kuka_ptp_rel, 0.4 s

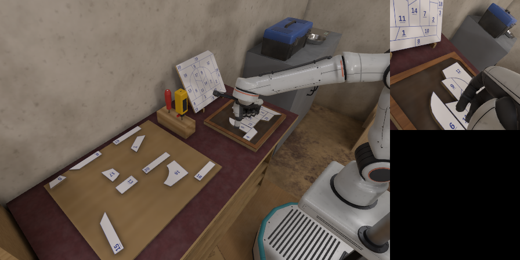R joints -29 11 105 -64 84 85, 568 131 74, 1 0 -100, 43 -90 1, 26, tips 23 33 155, 24 99 156, 9 62 105, -14 57 94, -30 55 85. Torso joints 408. Base. Camera 119 822 744, 54 -50 -67, -67 -74 1

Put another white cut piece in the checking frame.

PTP_REL {A1 -0.63, A2 0.27, A3 -0.32, A4 -0.16, A5 -0.39, A6 -0.57}
GRIP(25.9)
